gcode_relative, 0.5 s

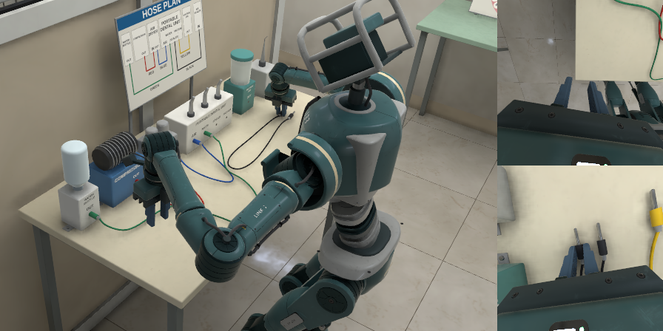R 499 -561 815, 4 -35 -94, -99 -12 0, 14. L 318 401 1025, 4 -2 -100, -19 -98 1, 31. Base. Camera -397 1269 1977, 40 -72 -57, -84 -53 8

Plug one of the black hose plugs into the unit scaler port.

T1 G91 G1 X1.5 Y16.4 Z35.9 A0.4 B0.0 C5.8 S0.4
